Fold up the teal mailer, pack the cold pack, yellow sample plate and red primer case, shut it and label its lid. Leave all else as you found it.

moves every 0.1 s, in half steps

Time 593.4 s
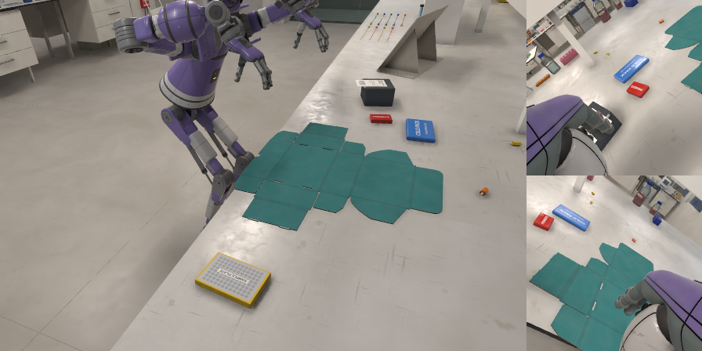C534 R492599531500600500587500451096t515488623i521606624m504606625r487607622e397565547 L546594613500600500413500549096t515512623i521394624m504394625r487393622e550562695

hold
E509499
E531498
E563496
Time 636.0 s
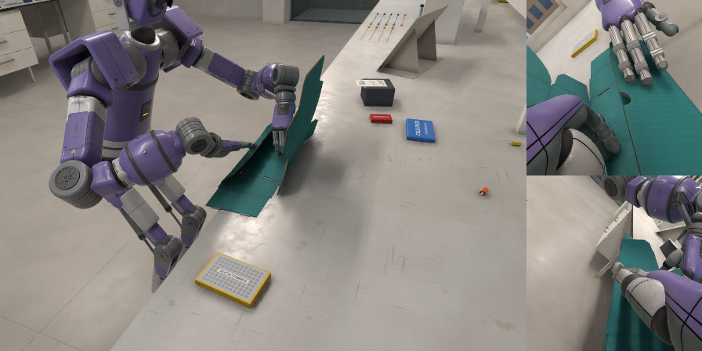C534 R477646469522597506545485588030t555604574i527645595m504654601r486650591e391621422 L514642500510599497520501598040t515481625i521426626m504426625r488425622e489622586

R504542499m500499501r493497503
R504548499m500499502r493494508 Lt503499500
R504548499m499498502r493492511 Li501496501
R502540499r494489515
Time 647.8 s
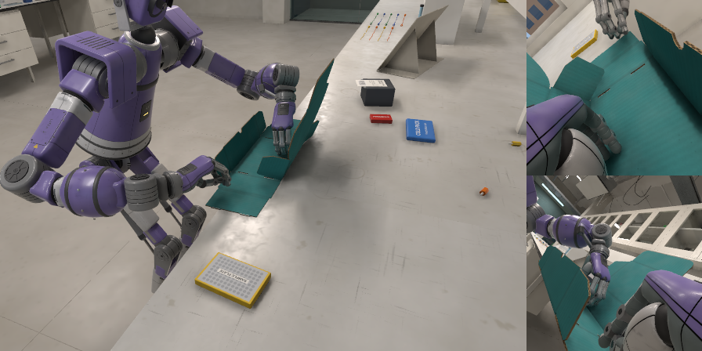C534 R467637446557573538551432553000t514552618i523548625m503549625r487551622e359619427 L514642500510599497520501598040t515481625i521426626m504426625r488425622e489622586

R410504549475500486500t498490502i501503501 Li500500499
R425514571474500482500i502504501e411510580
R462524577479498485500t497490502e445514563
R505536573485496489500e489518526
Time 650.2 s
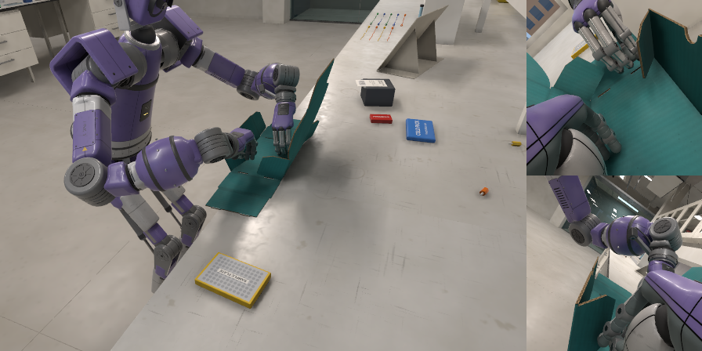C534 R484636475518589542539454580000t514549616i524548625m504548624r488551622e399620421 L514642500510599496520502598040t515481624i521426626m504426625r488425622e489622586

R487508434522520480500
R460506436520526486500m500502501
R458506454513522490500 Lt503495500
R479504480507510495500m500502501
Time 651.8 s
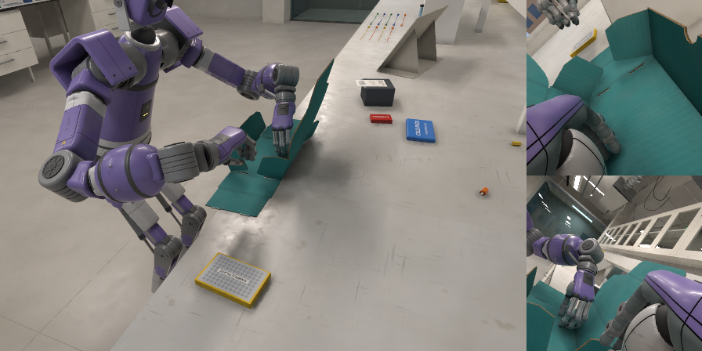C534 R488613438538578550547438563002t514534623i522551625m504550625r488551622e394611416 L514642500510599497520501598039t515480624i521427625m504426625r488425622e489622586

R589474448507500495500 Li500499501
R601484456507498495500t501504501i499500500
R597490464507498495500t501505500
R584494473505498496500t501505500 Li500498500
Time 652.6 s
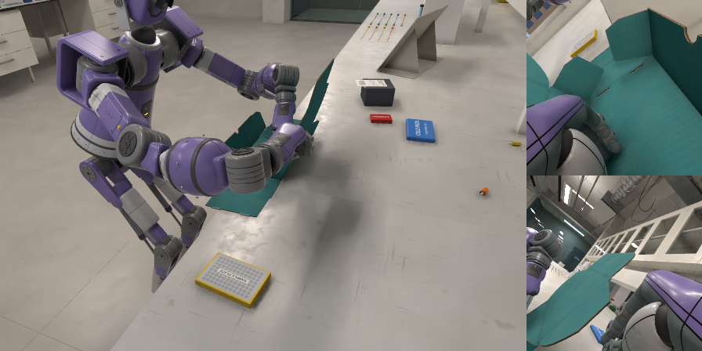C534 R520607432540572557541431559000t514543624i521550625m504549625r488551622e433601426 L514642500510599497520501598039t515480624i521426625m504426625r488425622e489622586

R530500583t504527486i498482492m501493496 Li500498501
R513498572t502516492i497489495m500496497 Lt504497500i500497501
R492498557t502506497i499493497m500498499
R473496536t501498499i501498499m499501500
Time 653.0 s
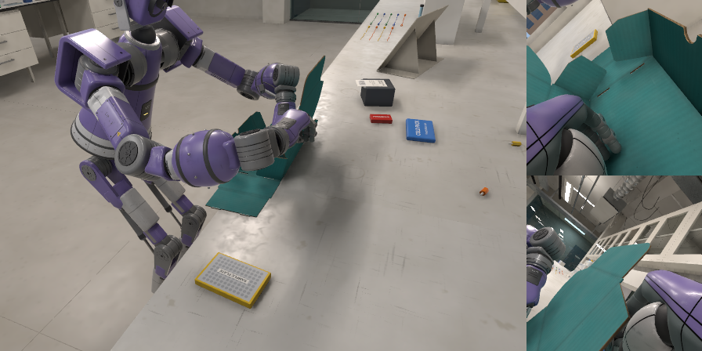C534 R522606448540573556542431559000t514545622i522550626m504549624r488551622e429608427 L514642500510599497520501598039t515480624i521426625m504426625r488425622e489622586

R459494527t500497500i500499500m499501501
R454494520i500499500
R454494520
R462494517t502512495i499492496m501496498e459508484 Lt504497500
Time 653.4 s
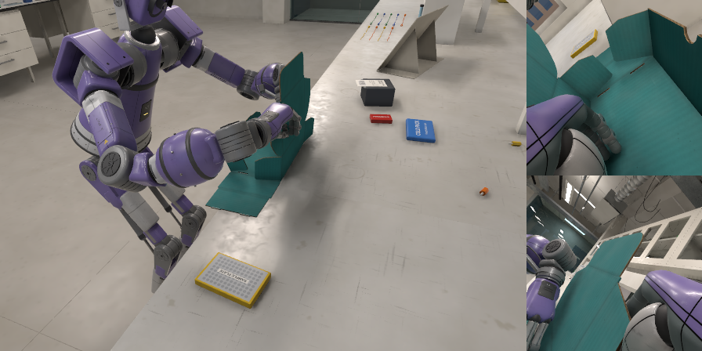C534 R512604453541572556542431559000t514542623i522551626m503550625r488551622e419613423 L514642500510599497520501598039t515480624i521427625m504426625r488425622e489622586

R476496510t504528486i498483491m501492495 Li500496501
R505502491t507538477i497477487m501488493 Lt504498500
R537506475
R547506462t509534479 Li500495501
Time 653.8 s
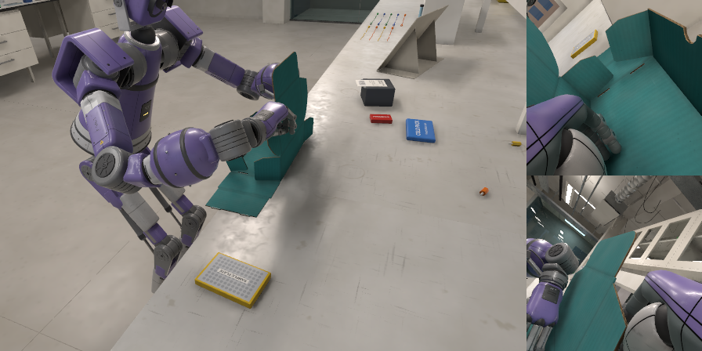C534 R512604452541572556542431559000t512547621i520548625m510553627r488551622e419612423 L514642500510599497520501598039t515480624i521427625m504426625r488425622e489622586

R542506453i499478487
R515506434t507527483i499482490m495487492
R484504416t505520489i500487494m495490495
R462504414t504512494i501492497m496493496 Li500495501
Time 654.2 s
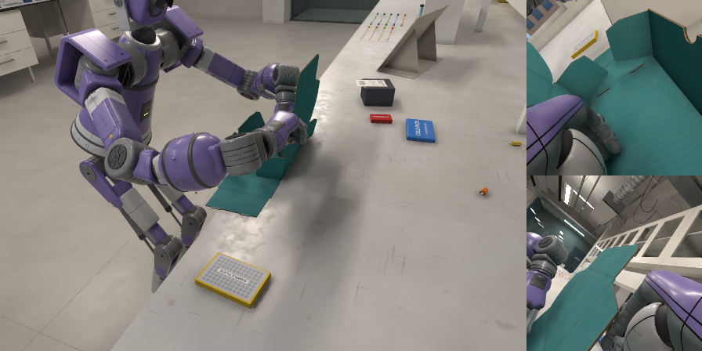C534 R515605439540572557541431559000t510549620i519546624m502552626r488551622e425607424 L514642500510599496520502598039t515480624i521427625m504426625r488425622e489622587

R451506425t504503498i503498500m502496498 Lt505498501i500494501
R434514464498502501500t504495501i505503502m501498499e431510473
R417522507499506503500t502494501i501505501
R403526532499506503500t501495501m500499500
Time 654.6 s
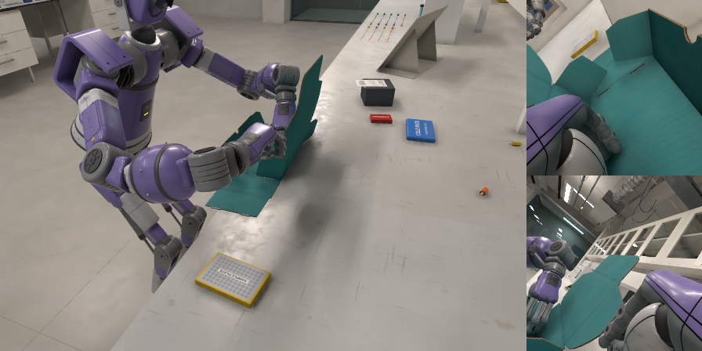C534 R501607431542573555543431558000t511545620i522548625m503552626r488551622e411609418 L514642500510599497520501598039t515480625i521426626m504426625r488425622e489622586

R403526538499504503500 Lt504499500
R404526540499504503500e369504489
R405528542499504503500 Li500494500
R419530545m501499499
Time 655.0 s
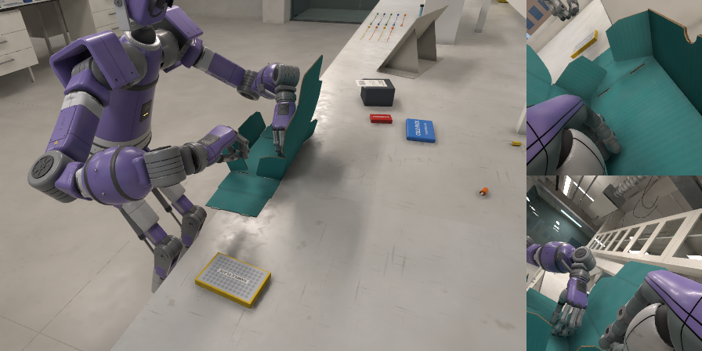C534 R480613439543574551547433558000t511543621i522546624m503552627r488551622e382611416 L514642500510599497520501598039t515480624i521426625m504426625r488425622e489622586

R439532546 Li500493500
R454536546502502499500 Lt504500501i500494501
R459538548m500498500
R461538548502500499500e448514525
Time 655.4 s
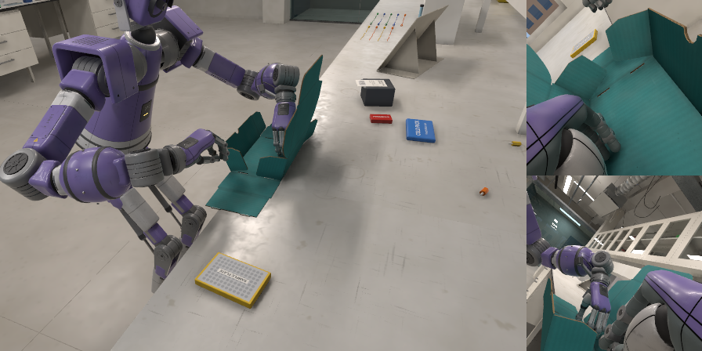C534 R468620449544574551547433557000t511543621i522546624m504552626r488551622e367612420 L514642500510599497520501598040t515480624i521425625m504426625r488425622e489622586

R462536545502500499500m500498499e453516527 Li500495501
R462536545i502505502e452520532
R460536546503502501500e454522535 Lt504500500
R461538548502502499500t501498500e453520538 Li500496500
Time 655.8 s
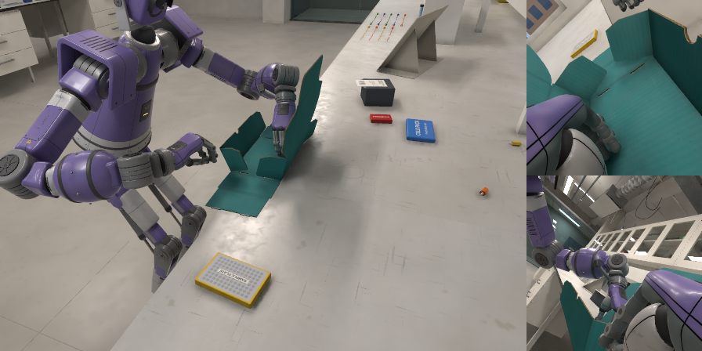C534 R459627459545573551548432555000t512543621i523549625m504551626r488551622e356616427 L514642500510599497520501598040t515480625i521425626m504426625r488425622e489622586

R463536547
R477528550502500499500t501511496i499493498m501495498 Lt504500500
R493516559t503526487i497484492m501490495
R509506565t505533480i496479488m501488493 Li501496501
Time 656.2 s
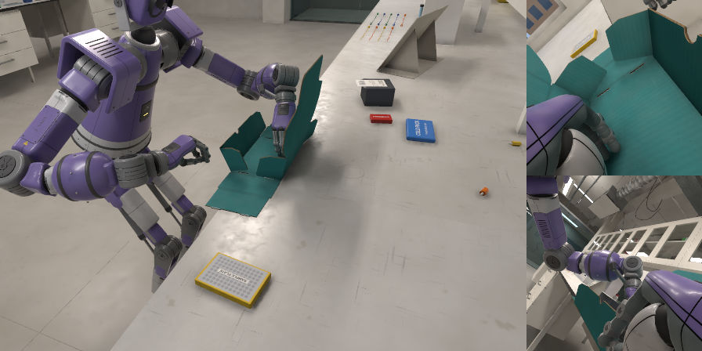C534 R454633471546572551547431554000t512546620i521548625m504551626r488551622e350620433 L514642500510599497520501598040t515481624i521425625m504426625r488425622e489622586

R521498563t503523487i499485492m501490494e519496484
R531496550t505515492i504492496m501492495e533494474 Lt504500501
R538498530t503506497i504498500m500494497e540500476
R539498511t502498500i503503502m500496499e541506479
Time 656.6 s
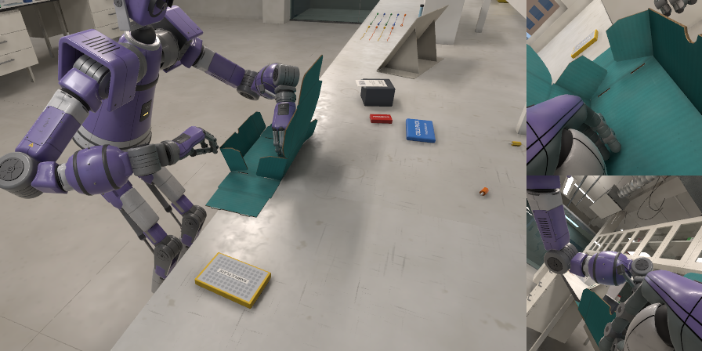C534 R459633482546572552547431555000t511548619i523542622m504553626r488551622e356619429 L514642500510599497520501598040t515480624i521425625m504426625r488425622e489622586

R539500495t500493502i501508504m500497500e537508485 Li500497501
R538502487i500506502m500498499e535510491
R536500488e534512493
R532500489m500499499e530512495
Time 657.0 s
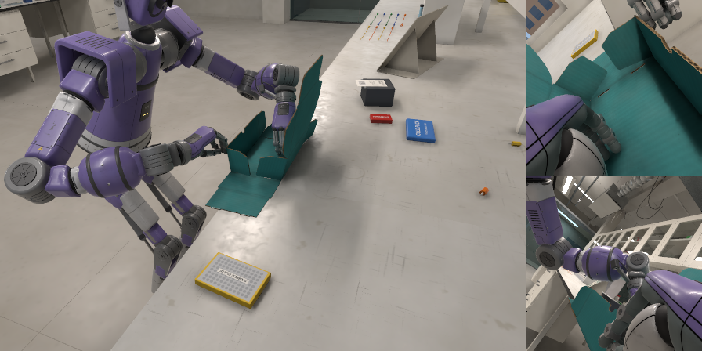C534 R467632480546572552547431555000t511542620i523548625m504551626r488551622e364621426 L514642500510599497520501598040t515481624i521426626m504426625r488425622e489622586

R529500491e526508496
R519502495i500503501e516504498
R511502496
Rt500500501m500498499
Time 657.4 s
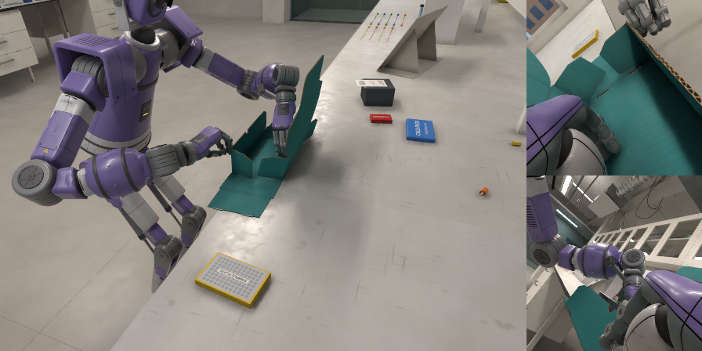C534 R470632479546572552547431554000t511542620i522548625m504551626r488547620e367622426 L514642500510599496519502598040t515480624i520425626m504426625r488425622e489622586

Ri500502501 Li502497500
Ri500501500
R492504501
R474504504
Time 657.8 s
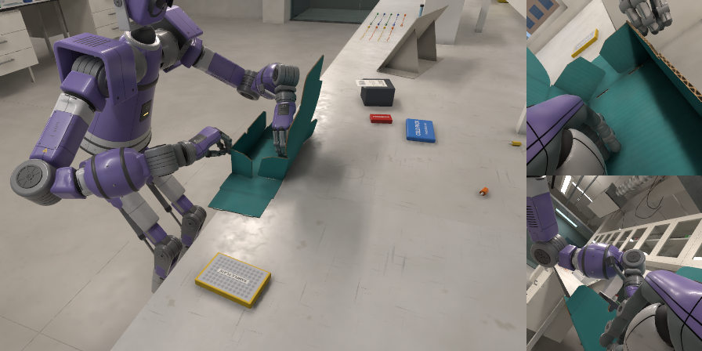C534 R469632480546572552547431554000t511542621i522549625m504551626r488550621e366622426 L514642500510599497519501598040t515480624i521424625m504426625r488425622e489622586

R456502492 Lt504501500
R448502471 Li501499500
R447504441t499500500
R449504421i499499500 Lt503501501
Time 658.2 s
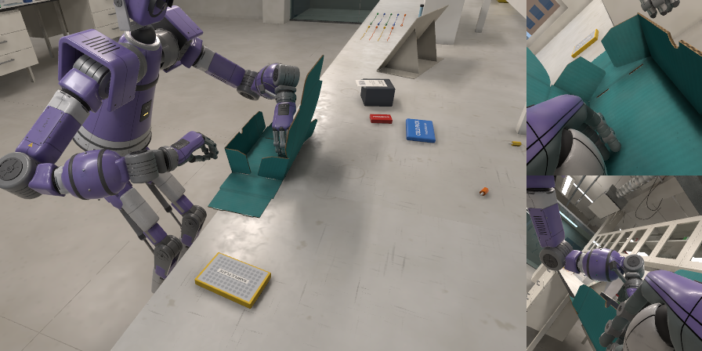C534 R457633471546572552547431554000t511542621i522549625m504551626r488551622e355619430 L514642500510599497519501598041t515481624i521425625m504426625r488425622e489622586

R468504440 Li501499501
R487502473
hold
Li501499501
